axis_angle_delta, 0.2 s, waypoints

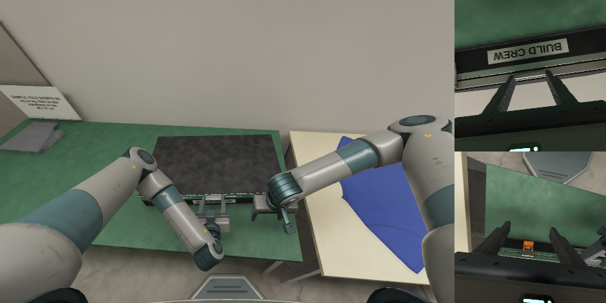R 382 -150 146, 9 0 -100, -2 100 0, 90. L 473 60 111, 89 3 -45, -3 100 1, 70. Base. Head 0 49. Camera 135 -2 807, 66 0 -75, 0 -100 0

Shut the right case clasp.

right position: -0.1 0.0 0.5; rotation: -0.67 0.72 -0.17 0.2
left position: 0.0 0.1 0.3; rotation: -0.25 -0.63 -0.73 0.8; gripper: 6.3
base: 0.0 0.0 0.0
